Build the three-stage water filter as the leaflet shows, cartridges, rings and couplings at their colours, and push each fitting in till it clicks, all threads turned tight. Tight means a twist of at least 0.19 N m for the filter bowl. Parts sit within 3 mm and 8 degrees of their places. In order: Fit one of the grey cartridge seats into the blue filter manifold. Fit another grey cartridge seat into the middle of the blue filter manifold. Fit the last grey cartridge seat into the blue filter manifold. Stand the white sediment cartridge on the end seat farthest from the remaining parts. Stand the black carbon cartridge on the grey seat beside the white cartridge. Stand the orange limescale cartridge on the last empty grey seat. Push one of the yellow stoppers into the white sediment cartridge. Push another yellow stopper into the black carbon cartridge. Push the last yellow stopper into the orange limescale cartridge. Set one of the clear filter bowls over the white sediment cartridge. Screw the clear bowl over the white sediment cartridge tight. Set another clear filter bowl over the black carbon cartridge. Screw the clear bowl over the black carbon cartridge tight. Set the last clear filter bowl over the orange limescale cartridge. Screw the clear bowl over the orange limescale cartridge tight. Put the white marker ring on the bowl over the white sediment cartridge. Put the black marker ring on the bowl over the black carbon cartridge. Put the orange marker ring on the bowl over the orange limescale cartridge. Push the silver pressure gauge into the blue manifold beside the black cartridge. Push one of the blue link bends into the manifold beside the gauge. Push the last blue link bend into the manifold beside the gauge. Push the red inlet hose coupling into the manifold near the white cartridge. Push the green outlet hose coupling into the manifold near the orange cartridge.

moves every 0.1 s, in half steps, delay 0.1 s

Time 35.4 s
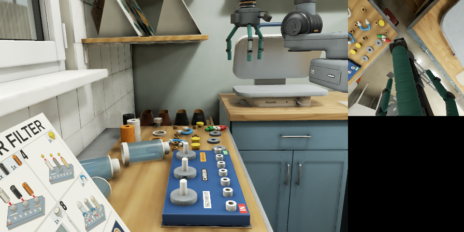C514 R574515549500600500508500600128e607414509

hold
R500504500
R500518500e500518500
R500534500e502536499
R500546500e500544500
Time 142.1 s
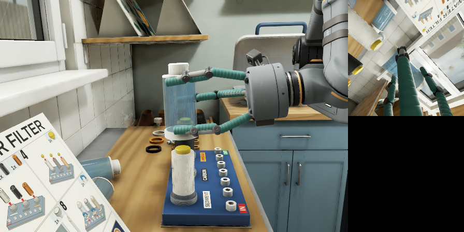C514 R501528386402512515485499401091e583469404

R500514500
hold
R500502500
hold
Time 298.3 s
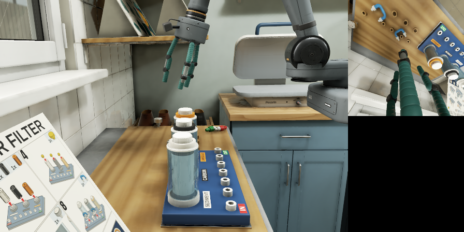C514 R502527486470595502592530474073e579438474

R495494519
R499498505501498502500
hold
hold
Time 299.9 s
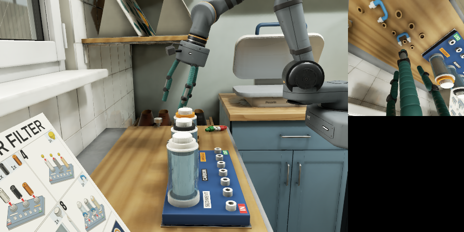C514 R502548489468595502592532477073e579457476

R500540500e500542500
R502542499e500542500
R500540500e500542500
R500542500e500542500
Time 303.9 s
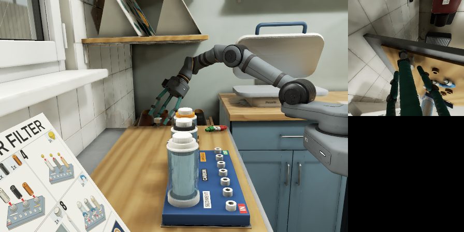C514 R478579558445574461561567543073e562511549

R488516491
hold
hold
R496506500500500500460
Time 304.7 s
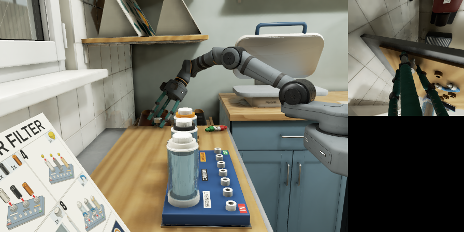C514 R477581557446574461561567543048e561513549

hold
hold
hold
hold
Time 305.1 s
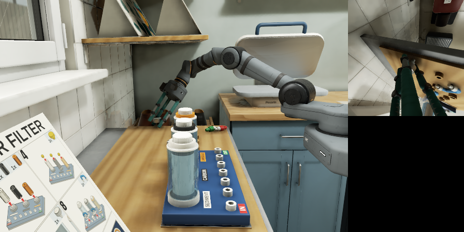C514 R477581557445574461561567543042e561513549

hold
hold
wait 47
R508472498501500502500
R512450493502498503500
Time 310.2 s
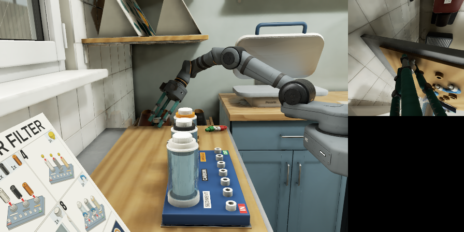C514 R477581557445574461561567543041e561513549

R511458465503498512500e536446483
R504484437504498521500e548442475
R503496423505500527500e549446468
R503496412506500529500e542454461
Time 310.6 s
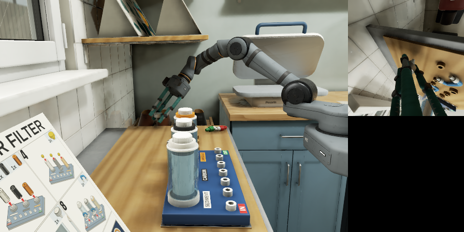C514 R478573550439570463554571545041e568502545

R502498400507500531500
R505500392508500528500
R506500386505500523500
R506502379503498512500
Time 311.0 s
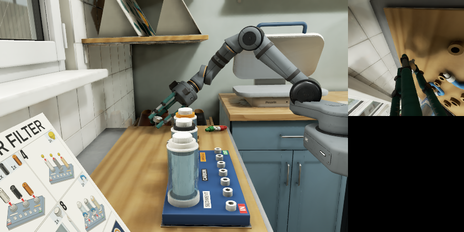C514 R478573526423554467535580549041e577493532

R504502376501498502500
R505502373497500488500
R506504375493500474500
R506504379491500466500
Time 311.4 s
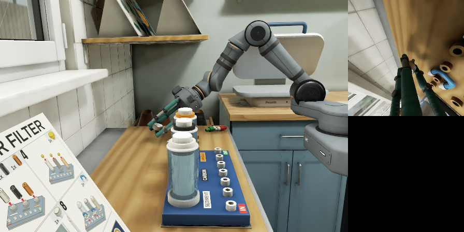C514 R480573499424556466537579549041e575488517

R506504386492500463500
R503506397494500466500
R502512419495500473500
R503518447496502482500
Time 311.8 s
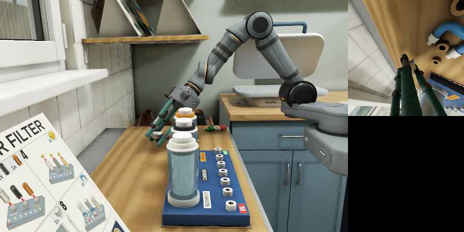C514 R481574475441571462556570545041e569484503

R503520475497502490500
R502518492
R500512500
R498506501
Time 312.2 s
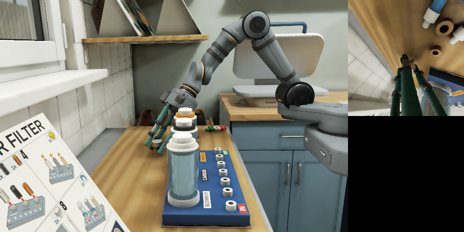C514 R481578470445575462561567543041e566484500

R500502500
hold
hold
hold
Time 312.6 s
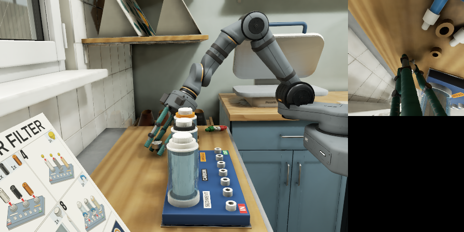C514 R481579470445574462561567543041e566485501

hold
R500504500
R500508500
R500508500
R500506500
R501506502
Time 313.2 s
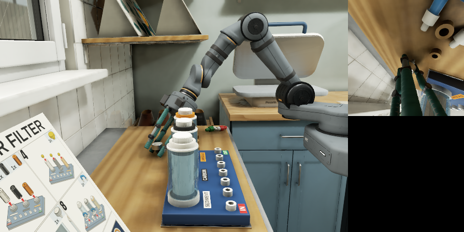C514 R481581470445574461561567543041e565486501

R501506502
hold
R500500500
hold
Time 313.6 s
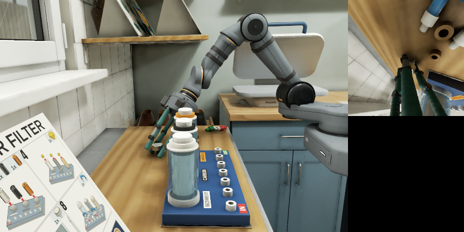C514 R481581470445574461560567543041e565486501

hold
hold
hold
hold
R500500500500500500525
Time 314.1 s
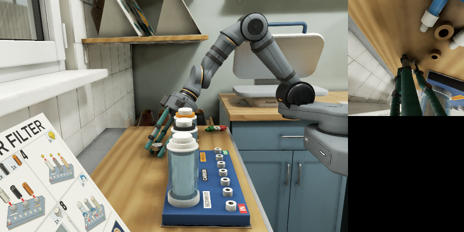C514 R481581470445574462561567543041e565486501

hold
hold
hold
hold
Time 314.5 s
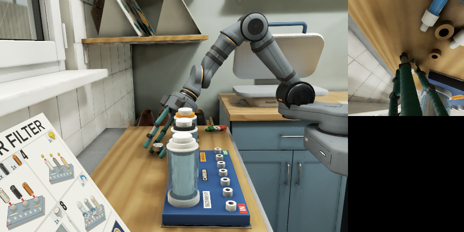C514 R481581470445574461560567543059e565486501

hold
hold
hold
R513486511
R526468519
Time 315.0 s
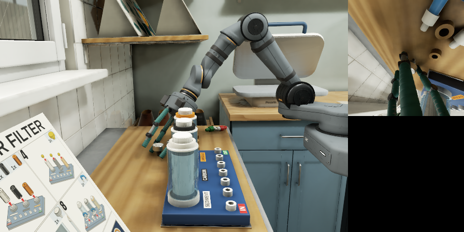C514 R482580470445574461560567543065e565486501

R532454522503500493500
R530456519506502487494
R514476508513504478500
R503496501516506472500
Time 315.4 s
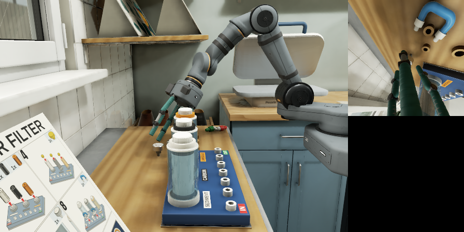C514 R488571475449578464565562544064e573480501

R496506498515506475500
R496506500513506483500
R497502502508504490500
hold
